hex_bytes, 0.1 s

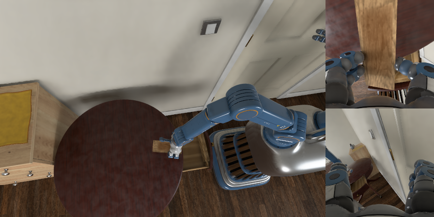R 760 705 617, -97 7 24, 25 43 87, 115, tips 0 -72 116, 15 70 117, -15 70 117. L 60 1030 177, -16 98 -6, 8 7 99, 49, tips 0 35 108, 15 -35 112, -15 -39 112. Camera 1890, 0 93 36, 100 0 0

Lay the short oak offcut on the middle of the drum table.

80080080080080080000080080080080080080080080080092B7AB80281282985BB4A800800800800800800800800800
